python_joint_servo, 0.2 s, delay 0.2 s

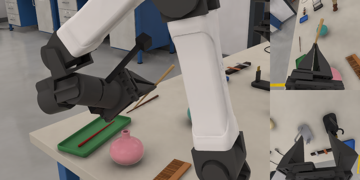R joints 1 27 73 83 91 0, 398 -296 916, -4 -2 -100, -2 100 -2, 75. L joints -30 13 116 73 27 25, 330 271 946, 30 -86 -42, -81 1 -59, 4. Camera -254 651 1206, 81 -47 -36, -52 -85 -5
right.servo_j([0.024, 0.473, 1.267, 1.443, 1.594, 0.005])
right.gripper.move(0.075)
left.servo_j([-0.523, 0.222, 2.026, 1.276, 0.473, 0.445])
left.gripper.move(0.004)

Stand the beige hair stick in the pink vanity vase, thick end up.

left.servo_j([-0.636, 0.166, 2.114, 1.291, 0.414, 0.610])
left.gripper.move(0.000)
